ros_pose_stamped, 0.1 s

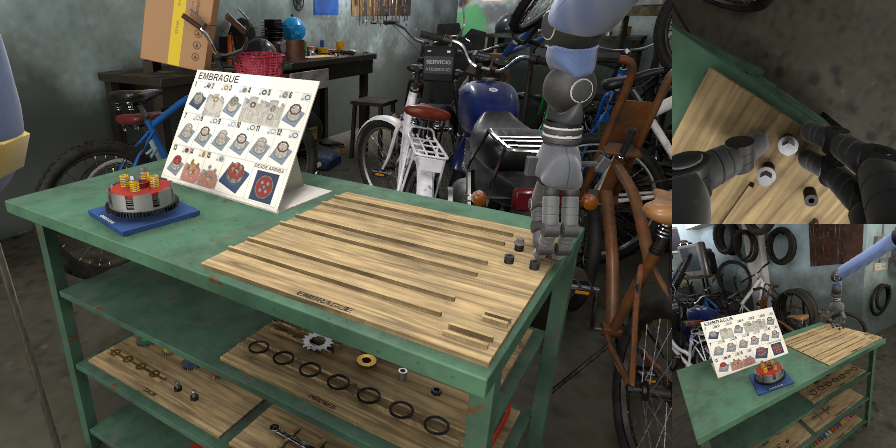R 733 -648 32, 1 0 -100, -98 -19 -1, 31, tips 0 -27 177, 15 26 178, -15 26 178. Base. Camera -171 -511 403, 90 24 -37, 25 -97 0
pose: {position: {x: 0.7329, y: -0.6482, z: 0.0322}, orientation: {x: -0.773, y: 0.635, z: -0.003, w: 0.002}}
gripper: {position: 0.0311}
thumb: {thumb_x: 0.0000, thumb_y: -0.0274, thumb_z: 0.1766}
index: {index_x: 0.0152, index_y: 0.0261, index_z: 0.1781}
middle: {middle_x: -0.0152, middle_y: 0.0263, middle_z: 0.1780}
base: {forward: 0.0000, left: 0.0000, turn_left: 0.000}

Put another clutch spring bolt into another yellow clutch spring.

pose: {position: {x: 0.7326, y: -0.6482, z: 0.0321}, orientation: {x: -0.773, y: 0.635, z: -0.003, w: 0.002}}
gripper: {position: 0.0219}
thumb: {thumb_x: 0.0000, thumb_y: -0.0224, thumb_z: 0.1766}
index: {index_x: 0.0152, index_y: 0.0211, index_z: 0.1781}
middle: {middle_x: -0.0152, middle_y: 0.0213, middle_z: 0.1780}
